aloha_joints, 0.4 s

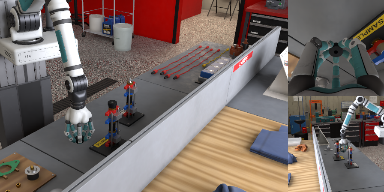R joints 3 47 109 0 23 -10, 546 -25 884, 1 0 -100, 99 13 1, 29, tips 0 -23 146, 22 -7 146, 13 18 146, -13 18 146, -22 -6 147. Torso joints 812. Camera 1576 -612 1670, -66 60 -44, 65 75 5
[0.044, 0.828, 1.899, 0.003, 0.405, -0.176, 0.19, 0.000, -0.023, 0.146, 0.022, -0.007, 0.146, 0.013, 0.018, 0.146, -0.013, 0.018, 0.146, -0.022, -0.006, 0.147, 0.812]

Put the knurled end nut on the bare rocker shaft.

[-0.025, 0.661, 2.010, -0.013, 0.469, -0.536, 0.09, 0.000, -0.009, 0.139, 0.004, -0.001, 0.137, 0.003, 0.004, 0.137, -0.003, 0.003, 0.137, -0.002, -0.002, 0.137, 0.812]
